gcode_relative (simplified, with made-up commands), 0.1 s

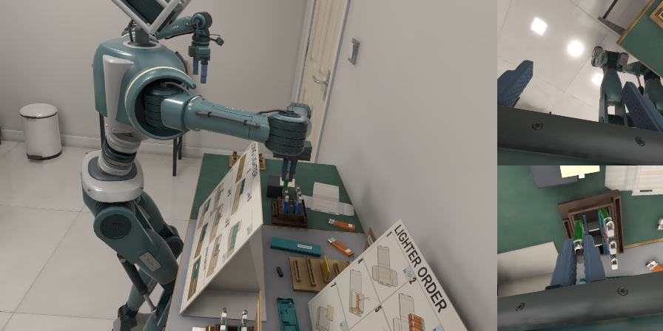R 436 -204 123, 0 0 -100, 93 -37 0, 10. L 298 366 281, 0 0 -100, 0 -100 0, 110. Base. Camera -126 -1148 708, 37 81 -46, 93 -36 11

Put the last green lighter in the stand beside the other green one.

T1 G91 G1 X0.0 Y0.0 Z0.0 A0.0 B0.0 C0.0 S7.2
